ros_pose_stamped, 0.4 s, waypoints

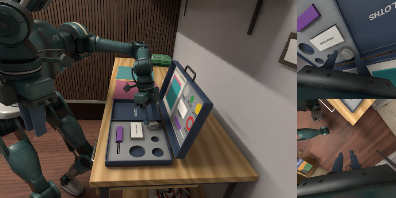R 442 -243 218, -1 -1 -100, 100 0 -1, 22. L 528 147 59, 27 -3 -96, 8 100 -1, 54. Base. Camera 788 -405 474, -40 79 -47, 87 49 8
right_pose: {position: {x: 0.4422, y: -0.2426, z: 0.2178}, orientation: {x: -0.706, y: -0.708, z: 0.006, w: 0.001}}
right_gripper: {position: 0.0219}
left_pose: {position: {x: 0.5282, y: 0.1468, z: 0.0586}, orientation: {x: 0.038, y: 0.990, z: -0.009, w: 0.138}}
left_gripper: {position: 0.0543}
base: {forward: 0.0000, left: 0.0000, turn_left: 0.000}

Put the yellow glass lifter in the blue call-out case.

right_pose: {position: {x: 0.4421, y: -0.2423, z: 0.2177}, orientation: {x: -0.706, y: -0.708, z: 0.006, w: 0.001}}
left_pose: {position: {x: 0.4585, y: 0.1977, z: 0.0845}, orientation: {x: -0.018, y: 0.990, z: 0.000, w: 0.138}}
base: {forward: 0.0000, left: -0.0001, turn_left: 0.000}
